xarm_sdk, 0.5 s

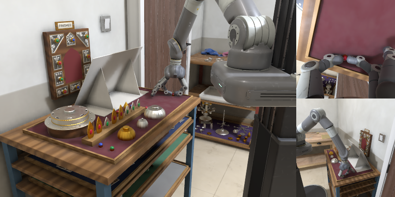R 265 -504 19, 5 -1 -100, 99 -11 5, 8, tips 0 -19 158, 30 111 168, 0 13 160, -30 111 168. Base. Camera 380 871 486, 2 -94 -34, -100 -2 0
arm.set_servo_cartesian([265.3, -504.1, 19.2, 177.2, 0.1, 83.8])
arm.set_gripper_position(47)
arm.move_thumb(0.0, -18.6, 158.0)
arm.move_index(30.3, 111.2, 167.6)
arm.move_middle(0.0, 13.1, 159.9)
arm.move_ring(-30.3, 111.2, 167.6)
base.move(0.0, 0.0, 0.0)

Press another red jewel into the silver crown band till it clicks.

arm.set_servo_cartesian([280.4, -484.5, 80.1, 177.2, 0.1, 85.5])
arm.set_gripper_position(0)
arm.move_thumb(0.0, -12.1, 155.0)
arm.move_index(30.3, 99.2, 174.9)
arm.move_middle(0.0, 3.6, 155.2)
arm.move_ring(-30.3, 99.2, 174.9)
